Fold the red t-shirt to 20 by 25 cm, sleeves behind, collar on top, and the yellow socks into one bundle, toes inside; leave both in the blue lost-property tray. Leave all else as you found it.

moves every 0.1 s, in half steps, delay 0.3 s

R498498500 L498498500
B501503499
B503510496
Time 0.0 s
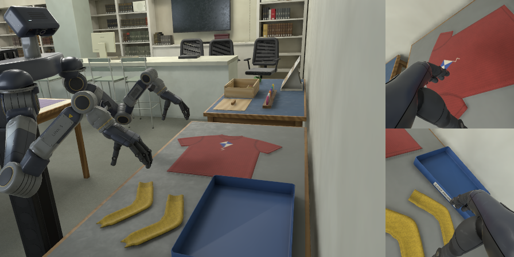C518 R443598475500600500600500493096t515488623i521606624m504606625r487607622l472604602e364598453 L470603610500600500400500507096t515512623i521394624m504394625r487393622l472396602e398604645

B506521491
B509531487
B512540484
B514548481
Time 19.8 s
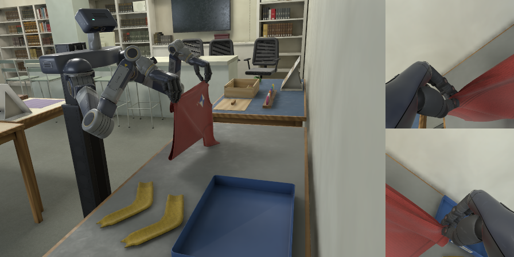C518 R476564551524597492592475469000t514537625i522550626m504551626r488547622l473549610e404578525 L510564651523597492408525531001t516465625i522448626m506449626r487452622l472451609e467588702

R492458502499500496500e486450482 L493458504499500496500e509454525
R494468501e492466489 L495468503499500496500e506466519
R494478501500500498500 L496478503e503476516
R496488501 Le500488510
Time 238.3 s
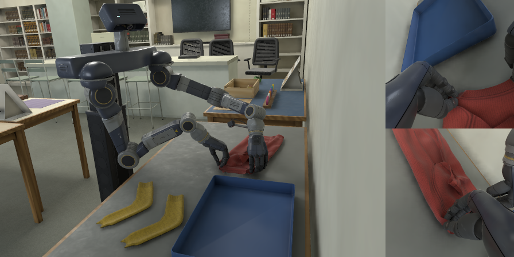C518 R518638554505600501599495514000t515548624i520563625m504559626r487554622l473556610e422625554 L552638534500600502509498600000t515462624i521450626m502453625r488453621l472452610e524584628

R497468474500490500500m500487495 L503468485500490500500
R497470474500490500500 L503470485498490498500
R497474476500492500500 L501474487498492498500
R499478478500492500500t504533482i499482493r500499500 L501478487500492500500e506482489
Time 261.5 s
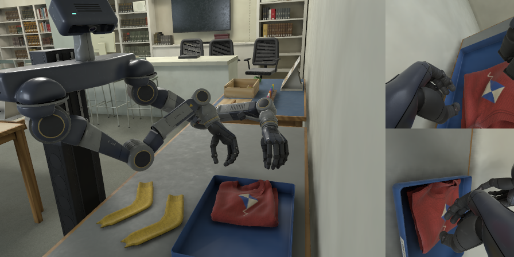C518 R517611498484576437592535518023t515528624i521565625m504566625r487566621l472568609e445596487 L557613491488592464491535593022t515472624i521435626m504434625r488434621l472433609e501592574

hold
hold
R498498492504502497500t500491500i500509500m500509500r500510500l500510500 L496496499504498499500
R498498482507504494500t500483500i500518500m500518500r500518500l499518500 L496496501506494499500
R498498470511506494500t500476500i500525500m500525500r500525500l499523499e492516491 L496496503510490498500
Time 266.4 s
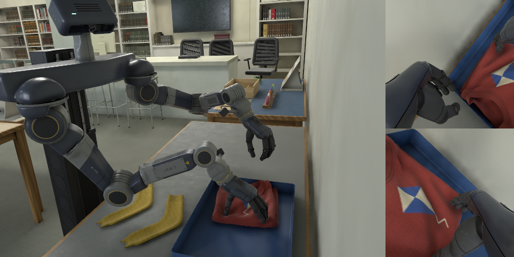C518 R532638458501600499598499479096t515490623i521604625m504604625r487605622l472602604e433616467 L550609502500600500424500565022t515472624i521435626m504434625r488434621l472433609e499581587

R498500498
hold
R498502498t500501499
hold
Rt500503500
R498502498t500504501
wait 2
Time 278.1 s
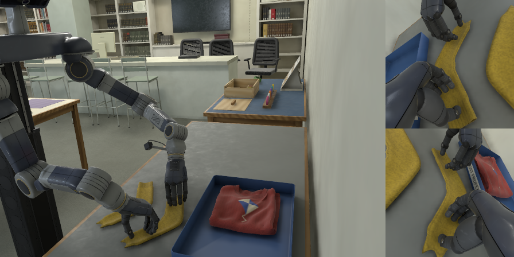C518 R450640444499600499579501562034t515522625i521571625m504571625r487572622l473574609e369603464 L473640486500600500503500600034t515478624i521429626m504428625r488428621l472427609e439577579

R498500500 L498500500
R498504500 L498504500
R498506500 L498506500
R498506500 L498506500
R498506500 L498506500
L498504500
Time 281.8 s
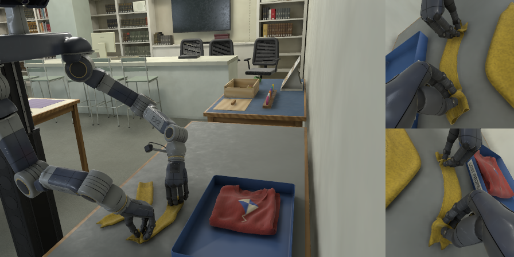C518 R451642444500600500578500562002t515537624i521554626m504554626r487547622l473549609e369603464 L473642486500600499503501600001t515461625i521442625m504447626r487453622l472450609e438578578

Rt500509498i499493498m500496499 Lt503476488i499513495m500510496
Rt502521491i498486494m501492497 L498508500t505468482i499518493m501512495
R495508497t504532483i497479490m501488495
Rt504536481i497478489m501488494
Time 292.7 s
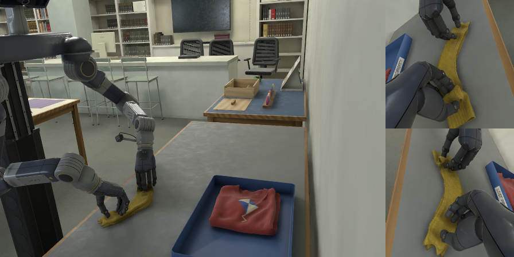C518 R424638468499600499572502569024t515531624i521571625m504568625r488565621l472567609e335605462 L442639512499600501494499600019t515468624i521435626m504432625r487439622l472437609e413581608

R477484480 L498480519m500496500r500494500
R480490484 L497486515r500496500
R485494489 L496490511
R492498493
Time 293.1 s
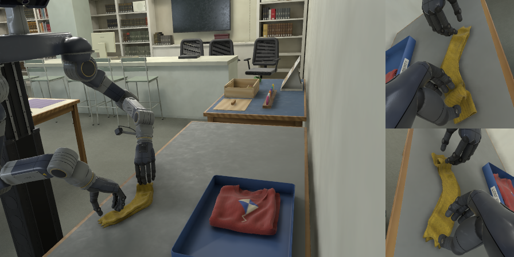C518 R421633465499600499572502569036t515522624i521572625m504572625r488573621l472575609e334605462 L442633515500600501494499600034t515477624i521429626m504428626r487430622l472426609e412579611

hold
R498500498
hold
hold
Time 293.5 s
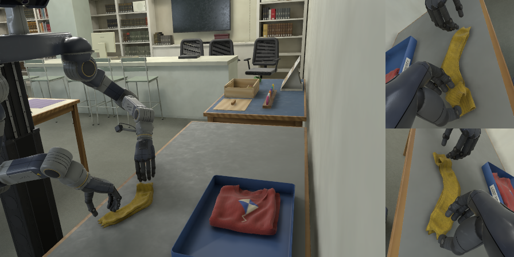C518 R418632463499600499572502569036t515522624i521572625m504573625r488573621l472575609e333604462 L442631517499600501494499600035t515478624i521428626m504428625r487427622l472425609e411577613

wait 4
R498498500500504500500t500491500i500509500m500508500r500509500l501506500 L498500500t500503500i500498500m500497500r500498500l501498500
R500498500500510500500t500483500i500517500m500516500r500517500l501514500
R500498502500516500500t500482500i500518500m500517500r500518500l500515499 L498500502498502498500i500498500
R500498502500522498500 L497500505l500499500
R500496502500528498500m500505500 L497500505
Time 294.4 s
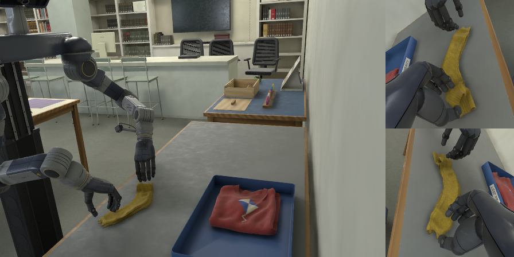C518 R418632463499600499573502568039t515520624i521573625m504574625r488574621l472576609e332604462 L442632517499600501494499600036t515479624i521427626m504427625r487427622l472425609e411577613

R500496502500530500500r500501500 L497500505498500500500
R502498502500532500500 L499500504
R500498502500532500500 L499502504498502500500
R500498502500532498500 L499502504
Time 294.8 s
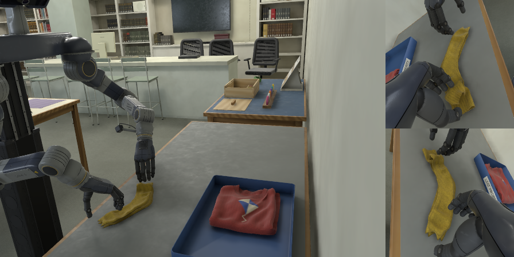C518 R419632463499600499583502555073t515503624i521591625m504591625r488592621l472591608e328603461 L442632518500600500495500600041t515481624i521425626m504425625r487425622l473423609e410577614

R500498502500532498500e479492488 L499502504
R500498502500532500500 L496502503498500498500
R500498502500532500500 L496502503
R500500502500532500500 L496504503498502500500
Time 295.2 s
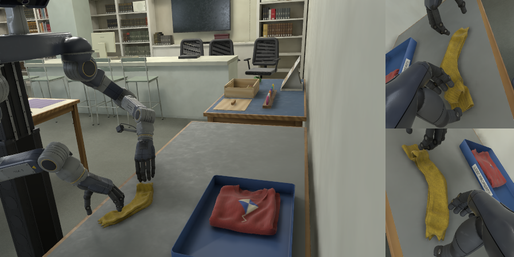C518 R420631464499600499594502534074t515502624i521591625m504591626r488592621l472591608e323602460 L442632519499600498496502600041t515481624i521425626m504425625r487425622l473423609e409577615

R500500502500532500500 L498504502498502500500
R500498502500532498500 L498504502
R500498502500532498500 L498504500498502500500
R500500502500532500500 L498504500
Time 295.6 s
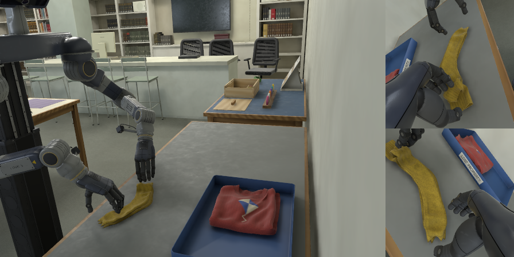C518 R420631464498600500600502510074t515502624i521591625m504591626r488592621l472591608e321601459 L442633520500600497496503600041t515481624i521425626m504425625r487425622l473423609e408577615

R500500502500532500500 L498504500498500498500
R500500502500530500500 L496506501
R498500502500530500500 L496508501
R498502502500532500500 L498510500
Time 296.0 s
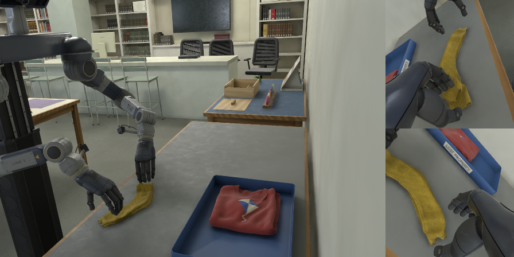C518 R420631465499600500599501485074t515502624i521591625m504591626r488592621l472591608e320600458 L442634520499600496498504600041t515481624i521425626m504425625r487425622l473423609e407577616

R500504502500532500500 L498512500
R500504502500532500500 L498512498
R498504500500532502500 L498514498
R498504500500528502500 L498514498
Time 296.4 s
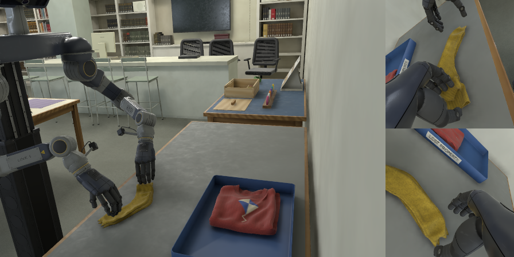C518 R421631465499600500593501462074t515502624i521591625m504591626r488592621l472591608e323601458 L441636520500600495498505600041t515481624i521425626m504425625r487425622l473423609e406578616

R500504502500524500500 L498512500
R500504502498518500500 L496510499
R498502500498512500500 L496506499
R498500500500506500500
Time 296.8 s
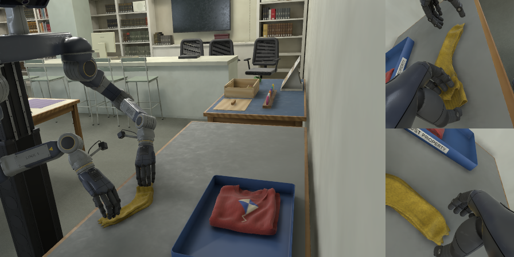C518 R421633465498600501581502442074t515502624i521591625m504591626r488592621l472591608e327603459 L441639520500600495498505600041t515481624i521425626m504425625r487425622l473423609e406579615

L498500500
hold
hold
L500502500
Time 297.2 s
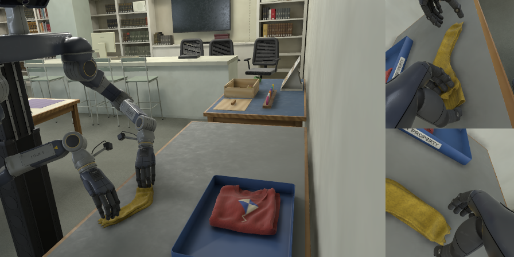C518 R421633466499600500575501434074t515502624i521591625m504591626r488592621l472591608e330604459 L441641520500600495498505600041t515481624i521425626m504425625r487425622l473423609e405579615

L500504498
L498506498
Lm500500501
L498504500
hold
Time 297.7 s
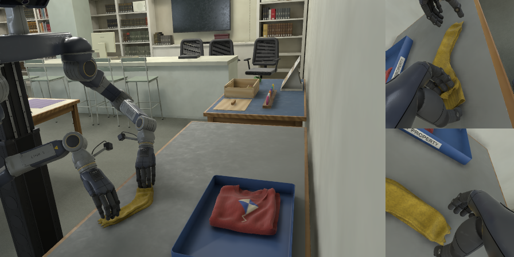C518 R421633466498600500575501434074t515502624i521591625m504591626r488592621l472591608e330604459 L441641520500600495497505600041t515481624i521425626m504425625r487425622l473423609e405579614

hold
Li500499499
hold
Lm500498501
hold
Li499499501
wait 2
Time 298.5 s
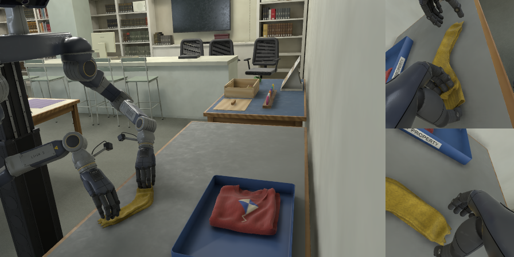C518 R421633466498600500575501434074t515502624i521591625m504591626r488592621l472591608e330604459 L441641520500600494498506600040t515481624i521425625m504426625r487425622l473423609e405579614

Lm500497501
hold
L498504502498500500500i501500500
L498504502496500501500
L498504500496500501500
hold
Lm500498501
Li500501500
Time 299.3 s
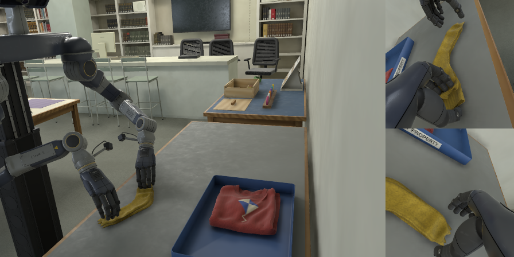C518 R421633466498600500575501434074t515502624i521591625m504591626r488592621l472591608e330604459 L441641520500600492498508600041t515481624i521425625m504425625r487425622l473423609e404580615

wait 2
Lt500495500i500505500m500505500r500506500l500506500
Lm500506499
Li500505500m500506499r500506500l500506500
Lt500496500i500505500m500506500r500506500l500505500
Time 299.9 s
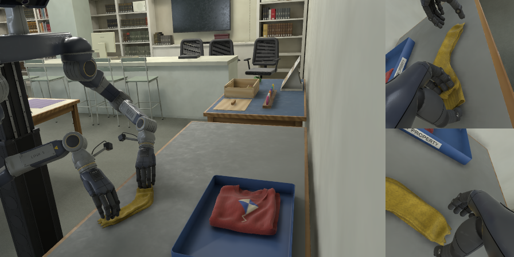C518 R421633466498600500575501434074t515502624i521591625m504591626r488592621l472591608e330604459 L441641520500600491497509600041t515481624i521425625m504424626r487425622l473423609e404580615

Lt500496500i500505500r500506500l500505500
Lt500495500i500505500m500504500r500506500l500505500
Lt500495500i500505500m500505500r500506500l500505500
Lt500495500i500505500m500505500r500506500l500505500
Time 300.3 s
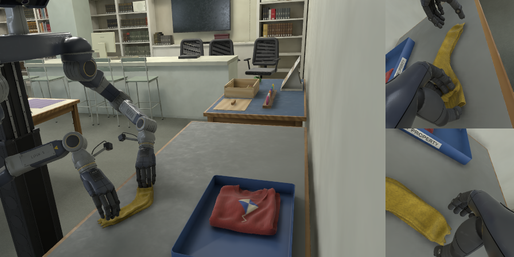C518 R421633466498600500575501434074t515502624i521591625m504591626r488592621l472591608e330604459 L441641520500600491497509600032t515478624i521431625m504431625r487433622l472431609e404580615

Lt500495500i500506500m500505500r500506500l500505500
Lt500494500i500506500m500505500r500506499l500504500
Lt500495500i500506500m500504500r500506499l500505500
Lt500494500i500507500m500504501r500506500l500505500
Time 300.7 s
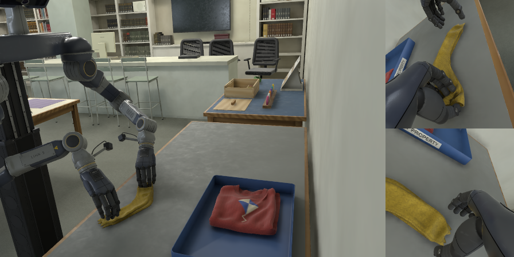C518 R421633466498600500575501434074t515502624i521591625m504591626r488592621l472591608e330604459 L441641519500600491498509600021t515473625i521437626m504437625r487441622l472437609e404580615

Lt500494500i500507500m500504501r500505500l500505500
Lt500494499i500507499m500504500r500505500l500505500
Lt500494500i500508499m500505500r500505500l500505500
Lt500494500i500508498m500505500l500505500
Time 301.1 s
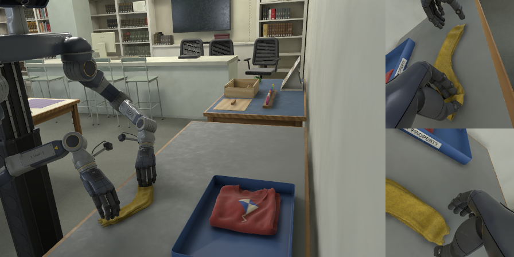C518 R421633466498600500575501434074t515502624i521591625m504591626r488592621l472591608e330604459 L441641519500600491497509600009t515467625i521443626m504442625r487448622l472443609e404580615

Lm500505500l501504500
L499508504t500492499i499502499m500505500
Lt500492498i499504499m500501500
Lt501479493i498511496m500504498l500501500
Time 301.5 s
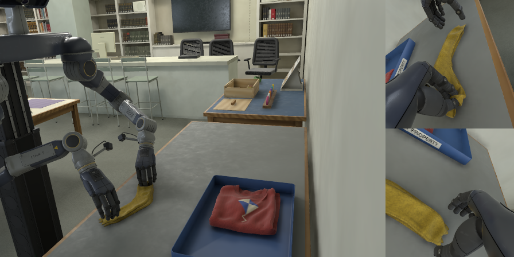C518 R421633466498600500575501434074t515502624i521591625m504591626r488592621l472591608e330604459 L441641519500600491497509600001t515463626i522448626m504447625r487453622l472449609e404580615

Lt503468485i498519492m501508495
L499508504t505463481i498522490m501510495
hold
hold
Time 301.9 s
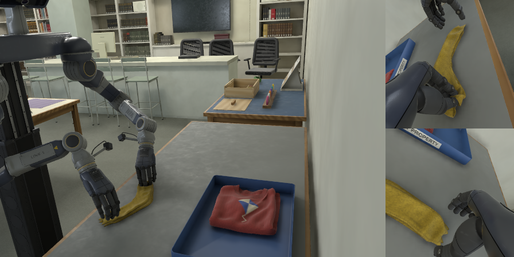C518 R421633466498600500575501434074t515502624i521591625m504591626r488592621l472591608e330604459 L441641519500600491498509600000t515461625i521448626m504448625r487453622l473451609e404580615

hold
Li498522490
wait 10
R501510504
R502520508502502498500
R502522508
R501522506
R501522504
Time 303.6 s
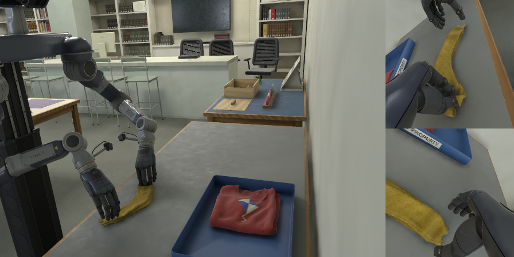C518 R421634466498600500575502434074t515502624i521591625m504591626r488592621l472591608e330604459 L441641519500600491497509600000t515459625i522448626m504448625r487453622l472451609e404580615

R498522502
R498514500
hold
hold
